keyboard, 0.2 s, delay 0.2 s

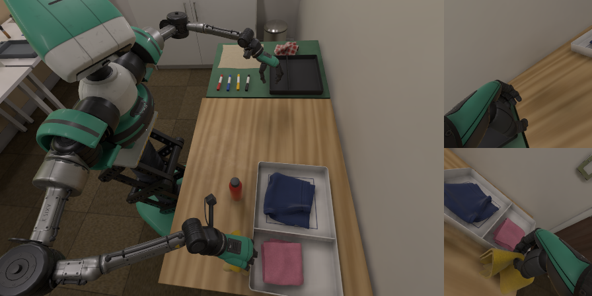R -17 737 127, 0 100 0, 99 0 -15, 4, tips 11 40 122, 21 57 125, 4 60 125, -13 55 122, -28 56 109. L 156 699 850, 5 99 -15, -98 7 19, 39, tips 15 -20 124, 21 -74 125, 4 -74 126, -13 -75 122, -27 -76 110. Base. Camera 876, -8 82 57, 99 10 0

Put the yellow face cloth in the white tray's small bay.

R> d14 f3 s3 x4
